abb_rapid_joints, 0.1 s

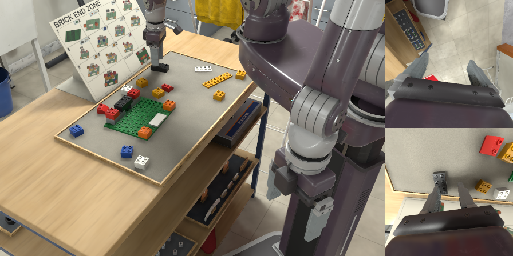R joints 80 67 19 60 1 34 -39, 148 -663 67, 1 2 -100, 66 75 2, 43. L joints 17 7 30 123 0 20 -17, 316 265 259, 0 0 -100, 0 100 0, 94. Torso joints 895. Base. Camera 713 592 832, -39 -68 -62, -87 49 1
T_ROB_R: MoveAbsJ [79.8,66.9,19.3,60.5,1.4,34.0,-39.3], vmax, fine, tool0;
T_ROB_R: g_MoveTo 43.4;
T_ROB_L: MoveAbsJ [16.7,6.9,29.6,123.2,0.2,20.3,-16.9], vmax, fine, tool0;
T_ROB_L: g_MoveTo 94.0;
Set_torso [895.5];
Set_base [0.0,0.0,0.0];

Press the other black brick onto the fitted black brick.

T_ROB_R: MoveAbsJ [81.8,71.5,17.5,56.1,0.9,35.3,-36.8], vmax, fine, tool0;
T_ROB_L: MoveAbsJ [16.7,6.9,29.6,123.2,0.0,20.3,-16.7], vmax, fine, tool0;
